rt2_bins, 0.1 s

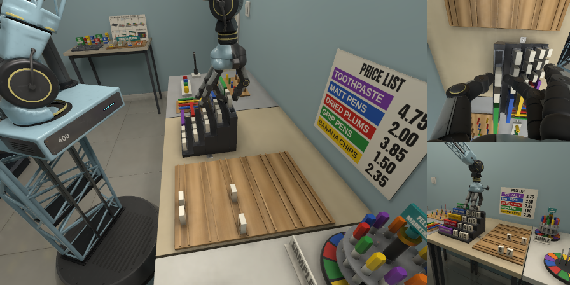R 605 268 207, 4 1 -100, -91 -40 -4, 17, tips 0 -21 176, 30 100 174, 0 19 178, -30 109 170. Base. Camera 748 -404 525, -23 76 -61, 96 27 -3

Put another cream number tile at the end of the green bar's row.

0 129 126 134 128 128 128 216 128 129 128 128 133 124 128 128 128 128 128 128 128 128 128
